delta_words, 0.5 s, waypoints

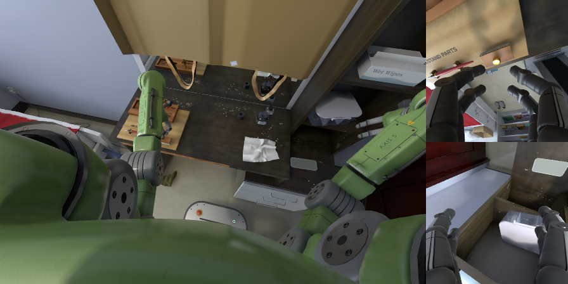R 597 475 294, 46 84 29, -88 46 9, 126, tips 18 -74 147, 18 74 147, -18 74 147, -18 -74 147. L -253 658 386, -16 97 -21, 80 0 -60, 38, tips 19 27 147, 18 -26 147, -18 -27 147, -18 27 147. Base. Camera 769, 0 89 45, 100 0 0

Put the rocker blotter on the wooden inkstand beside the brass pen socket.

R left 1 up 1 L left 4 down 22 near 6 ccw 9 open 2t500501501i500498500m500498500r500502500 B500501500
